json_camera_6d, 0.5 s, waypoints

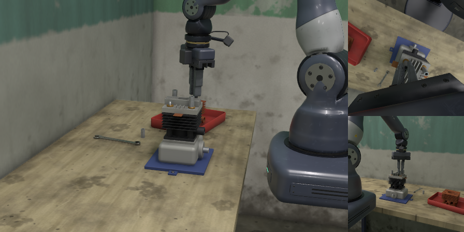R 58 -68 1280, -3 96 28, 44 27 -86, 11. Base. Camera 1238, 3 -96 -27
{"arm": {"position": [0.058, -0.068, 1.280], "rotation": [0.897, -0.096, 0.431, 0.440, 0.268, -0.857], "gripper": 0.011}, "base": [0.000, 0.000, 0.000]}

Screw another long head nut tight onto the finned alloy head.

{"arm": {"position": [0.059, -0.068, 1.281], "rotation": [0.834, 0.185, -0.520, -0.551, 0.214, -0.807], "gripper": 0.000}, "base": [0.000, 0.000, 0.000]}
